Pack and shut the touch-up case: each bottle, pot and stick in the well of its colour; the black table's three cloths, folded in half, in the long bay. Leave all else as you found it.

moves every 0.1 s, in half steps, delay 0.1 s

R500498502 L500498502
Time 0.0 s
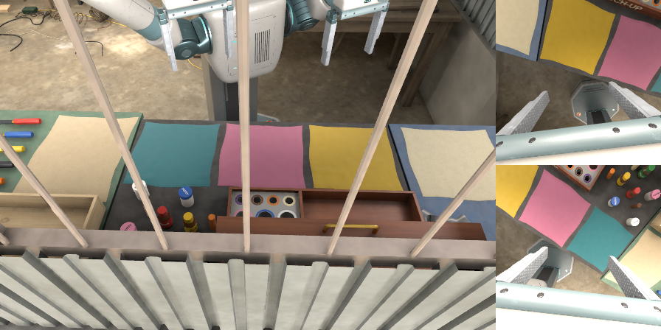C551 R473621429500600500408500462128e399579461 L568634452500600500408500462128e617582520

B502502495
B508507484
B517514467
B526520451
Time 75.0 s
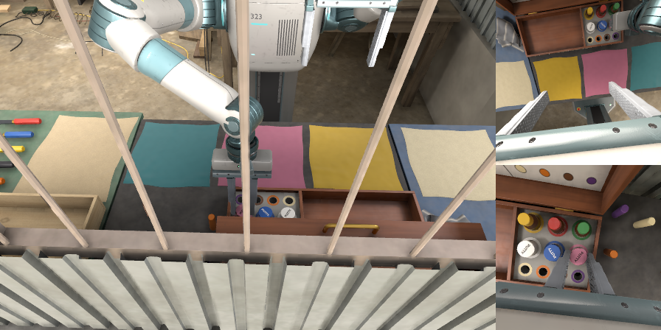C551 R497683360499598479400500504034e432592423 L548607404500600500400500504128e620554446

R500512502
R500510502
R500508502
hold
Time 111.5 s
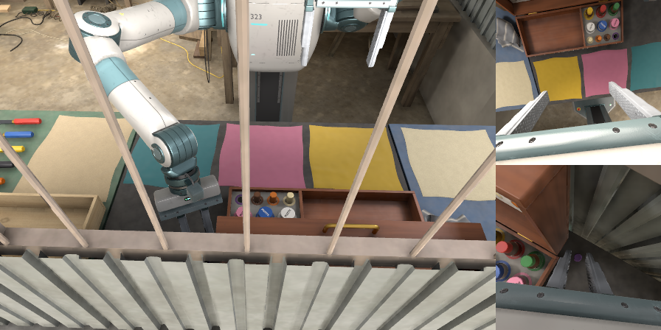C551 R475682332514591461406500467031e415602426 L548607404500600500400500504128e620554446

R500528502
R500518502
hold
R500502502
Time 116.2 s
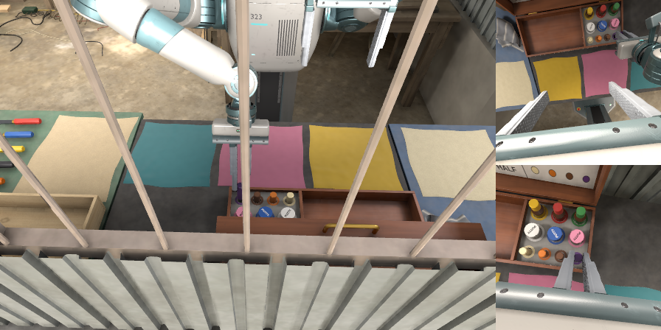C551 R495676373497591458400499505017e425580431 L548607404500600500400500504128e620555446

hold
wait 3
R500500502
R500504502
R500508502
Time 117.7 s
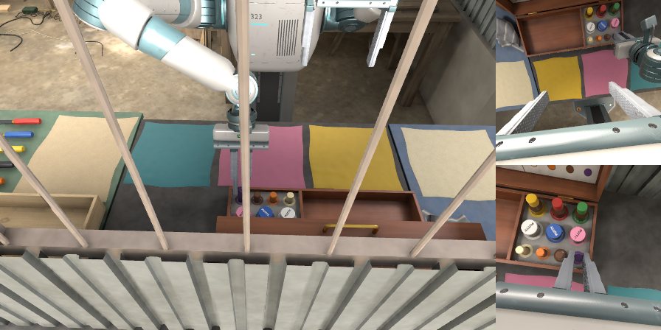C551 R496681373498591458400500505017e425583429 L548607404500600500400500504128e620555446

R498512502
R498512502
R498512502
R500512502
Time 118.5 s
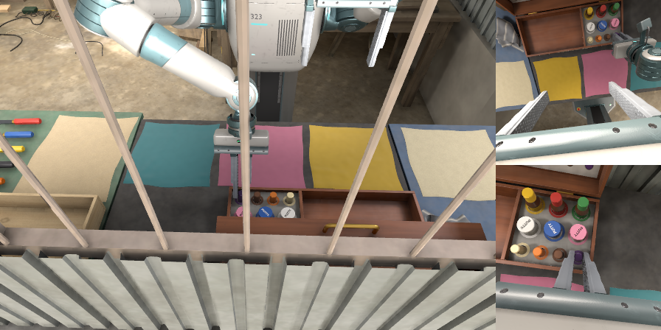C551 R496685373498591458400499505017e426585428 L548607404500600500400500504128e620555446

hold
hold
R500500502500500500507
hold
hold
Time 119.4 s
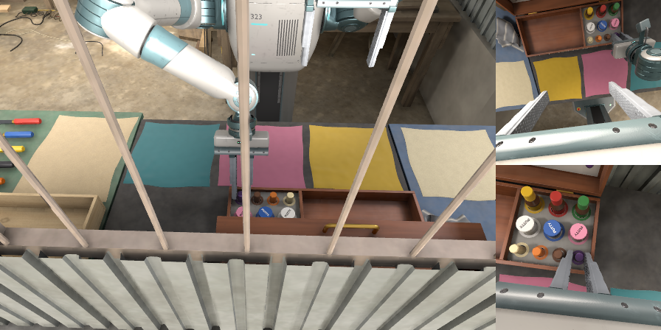C551 R496686373498591458400499505024e426586427 L548607404500600500400500504128e620555446

hold
R499490504 L509504502500496500500
R499478506e501486506 L521510504500492500494
R500456510e499472514 L544524506500482500500
R505440515502502500503e499466518 L565536508500472500492
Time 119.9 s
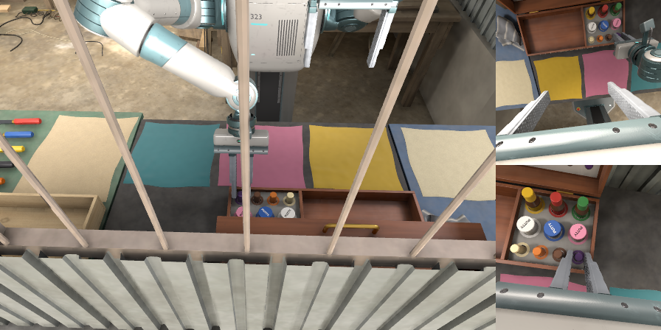C551 R495684373498591458400500505024e426585428 L550608404500600500400500502122e621555447

R515440524504512497500e509464517 L579550510498464500500
R526448532507522495500 L583560511498458500494
R540468539510532490500 L580566514500454500500
R549482546512540490506 L574568515500452500494e566526525
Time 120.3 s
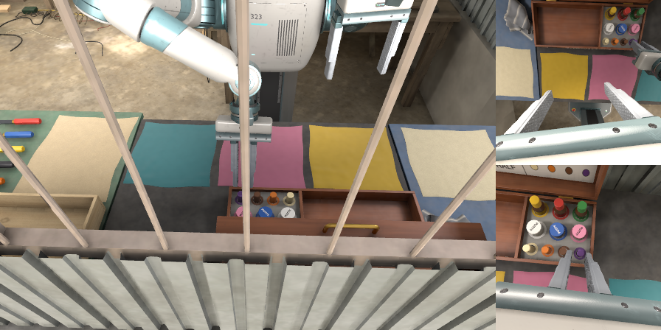C551 R498676377497592460401501511027e427580431 L561615405500600499401500483109e631558450

R552494549514544487500 L570570514500452500500e562526525
R554498551514546487503 L568570514500452500494e558526526
R554498551514546487500 L568570516500452500500
R556498551514546487503 L568568516500452500493
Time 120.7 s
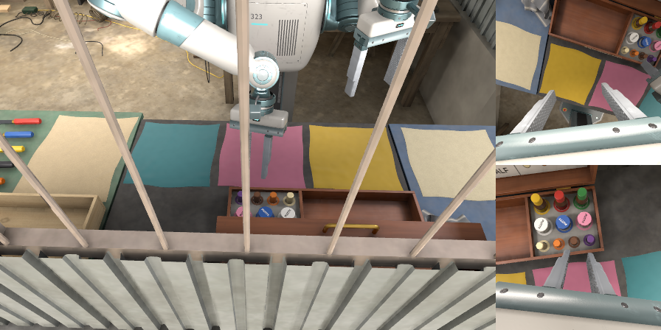C551 R506675384494594467406506534036e434577429 L572626407500600500409500459097e642562454

R558498550514546485500 L566568516500452500500
R556500551514546485503 L566568514500454500494
R556498551514546485500 L566568514500454500500e557552514
R556498551514546487503 L566568514500454500494e559558514
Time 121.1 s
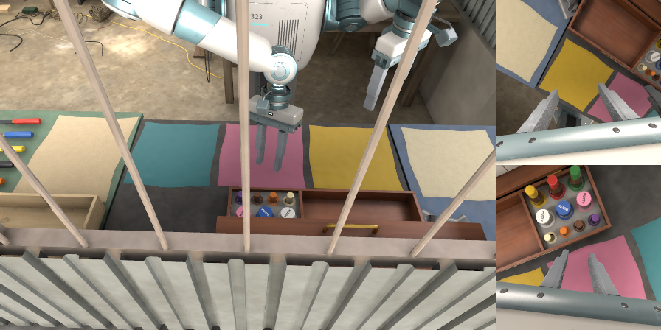C551 R515674391494597476418509556042e442576428 L583637409500600500422499437084e651567459

R556498551514546487500 L566570514500452500500e558558516
R558500550514546487500 L564570517500452500495e556562518
R558502550512548488500 L560572515500454500500e551568513
R558506550512548488504 L556572516500454498494e552580509
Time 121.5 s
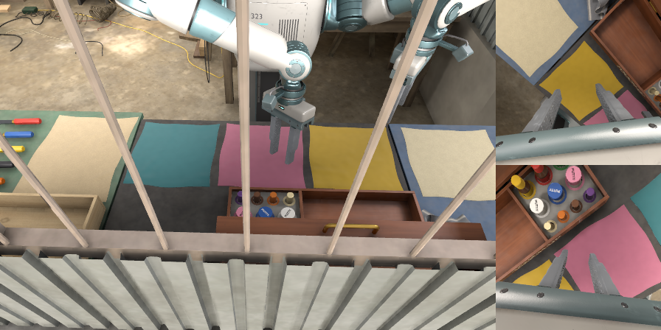C551 R524674399496599484435509575045e449576426 L593648411499600500440499420073e660576462

R560510550512548490500 L550574515500456498500
R560514550510548490500e554502494 L545578514500458500495
R562520550511548492500e560502495 L537580512500460500500e538570505
R562524550509548492500 L531582513500462500494e531568502
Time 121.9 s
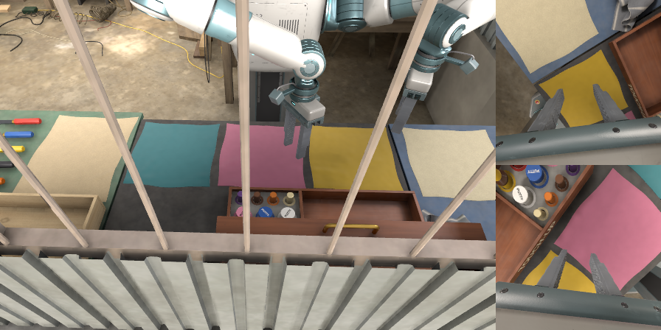C551 R533676406498600491457507590049e456576426 L601660413500600500461500408062e668587464

R562530548509548494500 L523584512500464500500
R562534548509548494500 L519586513500464500495
R562540548509550496500 L512590512500466500500
R559544546508548497500 L510592512500468500500e517560495
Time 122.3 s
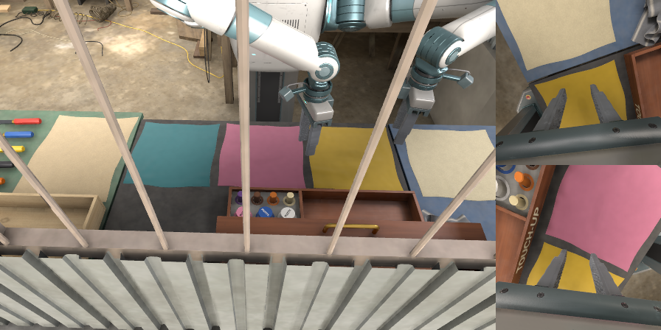C551 R543681413499600496481503598049e466576425 L605673414500600500480500402051e673597464

R552552539506540497500 L508596511500474500500e512560490
R538558532504530497500 L508594509500478500500
R522554520 L503578506
R510544510 L501558504
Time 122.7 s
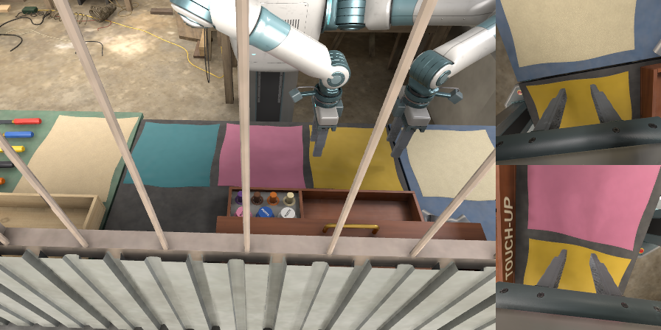C551 R551689418500600500502500600049e477579425 L607688416500600500494500400051e675605464

R503526506 L498534502
hold
R498504502
hold
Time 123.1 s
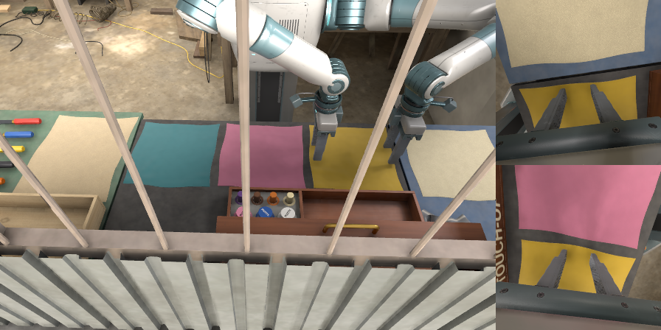C551 R552694419500600500504500600049e479582423 L607694416500600500495500400051e675609462

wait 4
L496496503
R496498501 L496494503
hold
hold
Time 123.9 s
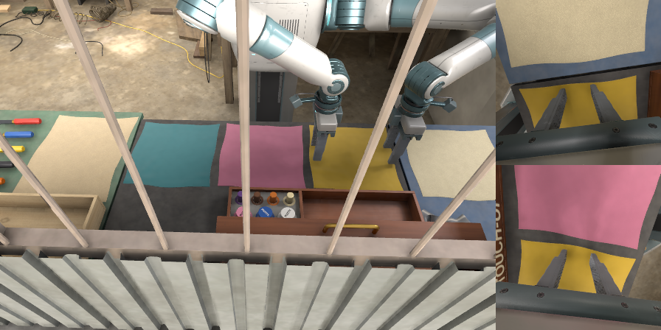C551 R552694419500600500504500600049e479582423 L607694416500600500495500400051e675609462

hold
L498498502
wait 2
R498502502 L498502502
R498508502 L498506502
R498514502 L498512502
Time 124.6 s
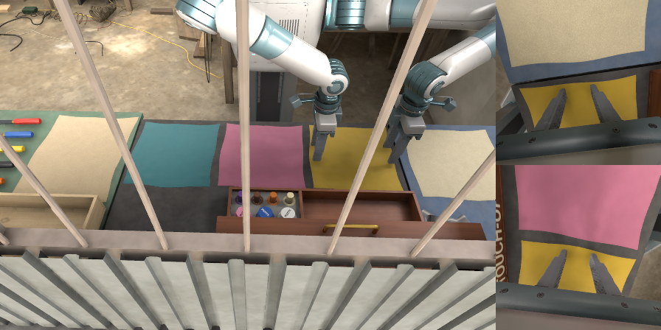C551 R552694419500600500504500600049e479582423 L606694416500600500495500400051e675609462

R498518502 L498516502
R498516502 L498516502
R498512502 L498512502
R498508502 L498508502
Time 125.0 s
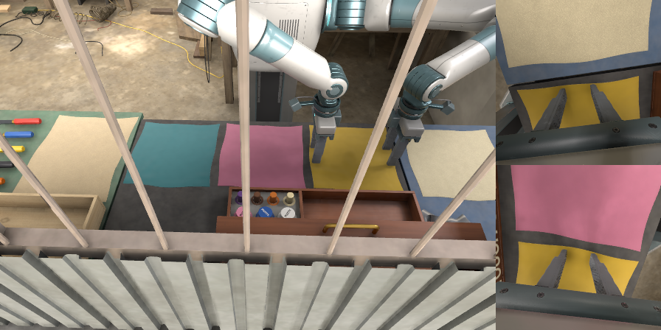C551 R551697419500600500504500600049e480583423 L607697416500600500495500400051e675610462

R498508502 L498508502500500500497
R498506502 L498506502
L498504500
R498504502 L498502500500500500500
hold
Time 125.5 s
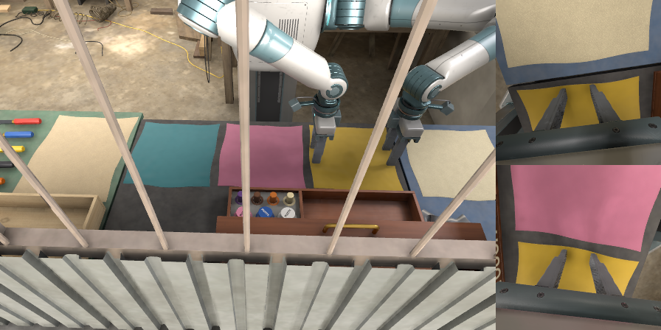C551 R551697419500600500504500600049e480584422 L607697416500600500495500400049e675610462

hold
hold
R498504502500500500496 L498502502500500500496
R498502502
hold
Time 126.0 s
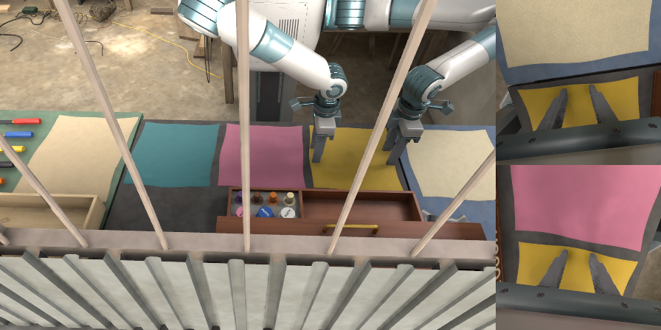C551 R551697419500600500504500600046e480584423 L606697416500600500495500400045e675610462

hold
R498504502500500500495 L498502502500500500495
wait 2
R498502502
R498502502500500500496 L498502502500500500496
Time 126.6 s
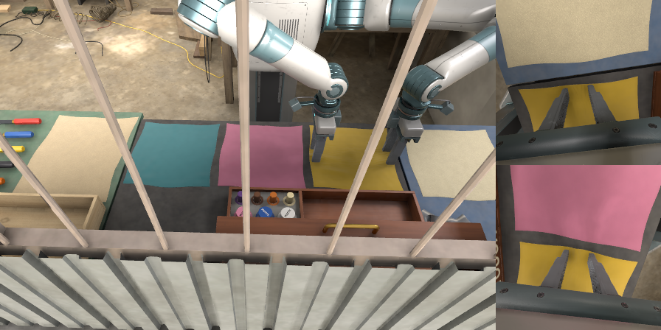C551 R551697419500600500504500600041e480584423 L606697416500600500495500400041e675610462

hold
R498504500
hold
R498504500500500500495 L498502502500500500495
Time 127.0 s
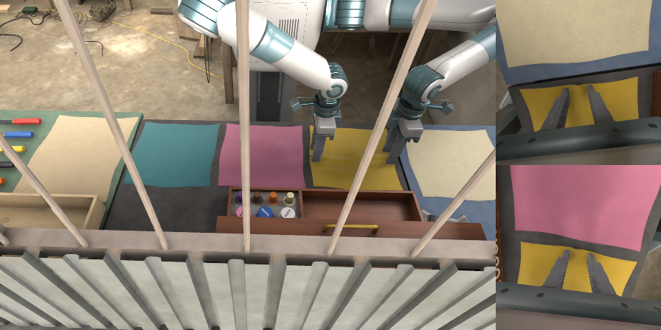C551 R551697419500600500504500600038e480584423 L606697416500600500495500400037e675610462

hold
R498502502
hold
R498504502500500498496 L498504500500500500496
hold
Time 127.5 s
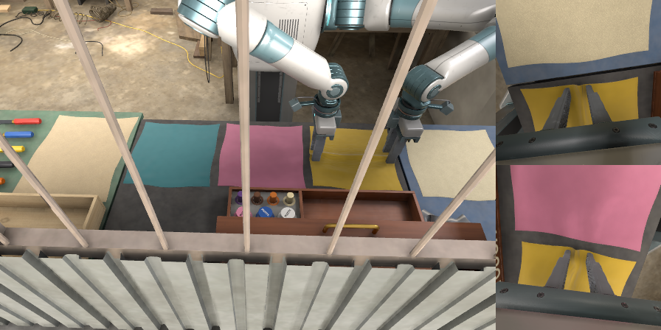C551 R551697419500600500504500600034e480584423 L606697416500600500495500400033e675610462

L498502502
R498502500
R498502500500500500495 L498502502500500500495
R498504500
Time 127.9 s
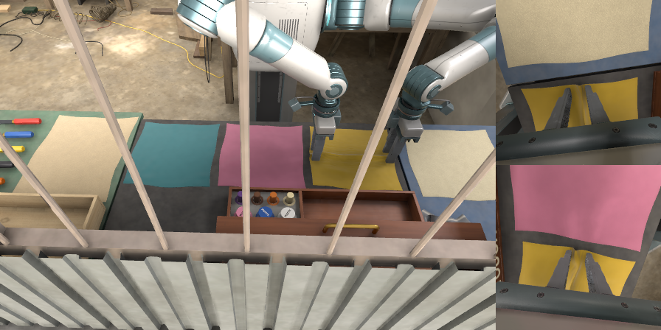C551 R551697419500600500504500600030e480584422 L606697416500600500495500400030e675610461

hold
hold
R498504502500500500496 L498502500500500500496
hold
hold
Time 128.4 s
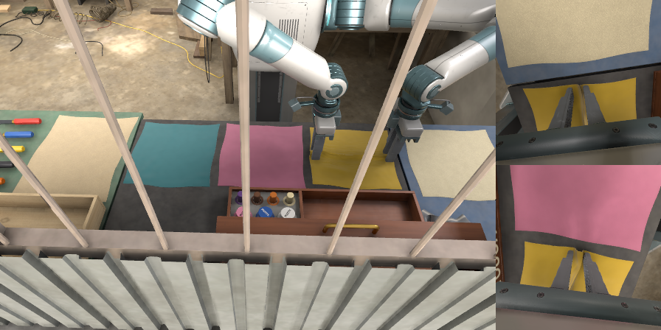C551 R551697419500600500504500600022e480584422 L606697416500600500495500400022e675610461

hold
R498502502500500500495 L498504502500500500495
hold
L498502502
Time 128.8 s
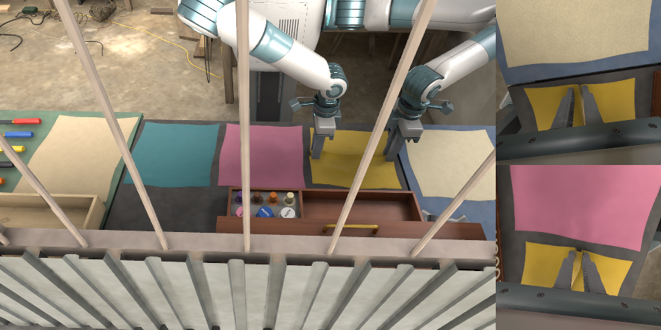C551 R551697419500600500504500600018e480584422 L606697416501600500495500400017e675610461

R498504500
R498504500500500500495 L498502502500500502496
hold
hold
L498502502500500500500
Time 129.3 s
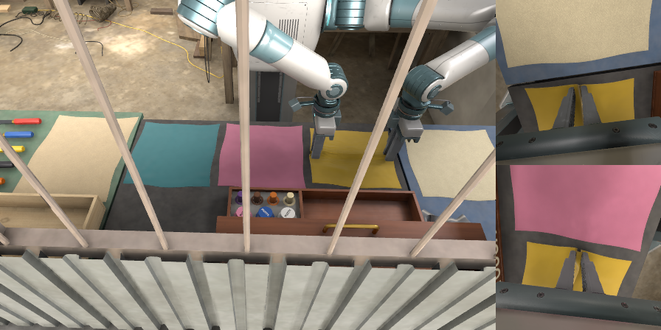C551 R551697419500600500504500600013e480584422 L606697416500600500495500400014e675610462

R498502502500500500496 L498502502500500500496
hold
R498504502 L498504502
hold
R498504502500500500497 L498502502500500500497
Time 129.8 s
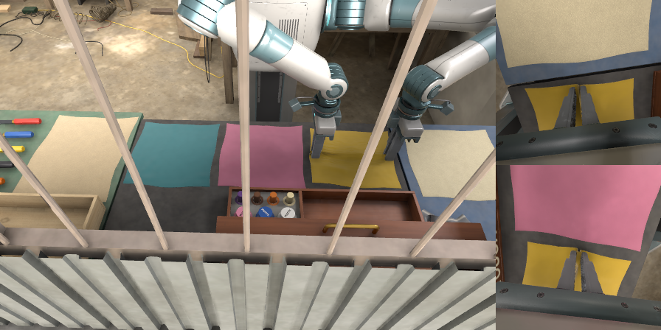C551 R551697419500600500505500600011e480584422 L606697416500600500495500400010e675610462

R498502502500500500504
hold
R498504502
R498504502500500500490
hold
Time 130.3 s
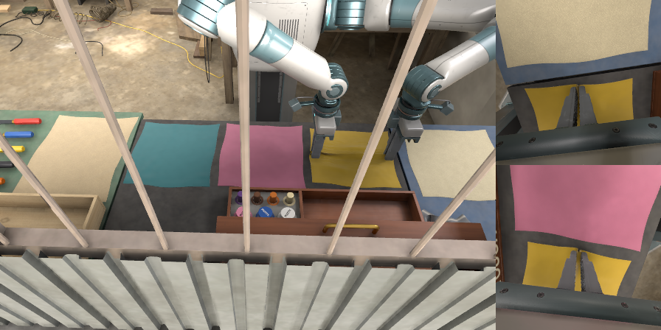C551 R551697419500600500505500600008e480584422 L606697416500600499495499400006e675610462

R498502502
hold
hold
R498504502
hold
hold
hold
hold
hold
R498502502
hold
hold
R498504502
hold
hold
hold
R498502502
hold
R498504502
hold
hold
R498502502
hold
hold
R498504502
hold
hold
hold
R498502502
hold
R498504502
hold
hold
hold
R498502502
hold
hold
R498504502
hold
hold
hold
hold
R498502502
hold
hold
R498504502
hold
hold
hold
R498502502
hold
hold
R498504502
hold
hold
hold
R498502502
hold
hold
R498504502
hold
hold
hold
R498502502
hold
hold
R498504502
hold
hold
hold
R498502502
hold
hold
R498504502
hold
hold
hold
R498502502
hold
hold
R498504502
hold
hold
hold
R498502502
hold
hold
R498504502
hold
hold
hold
R498502502
hold
R498504502
hold
hold
R498502502
hold
hold
R498504502
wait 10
L498498502500500500500
hold
hold
L498498502500500500495
hold
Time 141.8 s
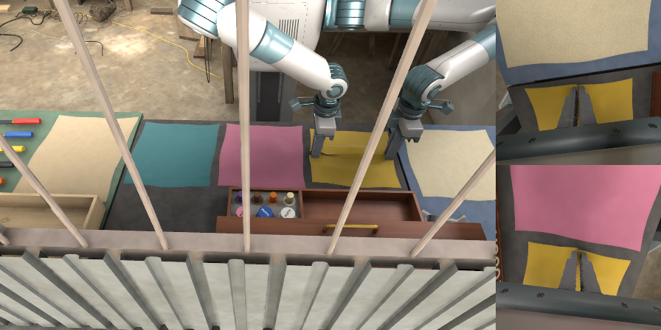C551 R551697419500600500505500600008e480584422 L606697416500600499495499400005e675610462

hold
hold
hold
L498498500500500500510
hold
